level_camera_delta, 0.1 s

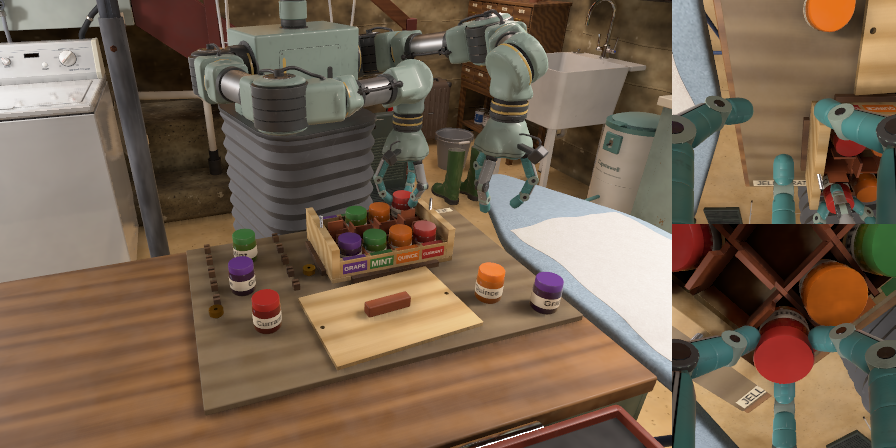R 140 451 963, 0 100 -3, -54 2 84, 41, tips 0 -29 146, 25 15 146, -23 14 146. L 284 386 810, 0 100 0, -67 0 -74, 53, tips 0 34 146, 30 -18 147, -30 -18 146. Base. Camera 549, 0 47 88, 100 1 0

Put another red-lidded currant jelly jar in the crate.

R500498500500500500504t500497500i501501500m498501500 L499500500500500500501t500500500i500500500m500500500 B500500500
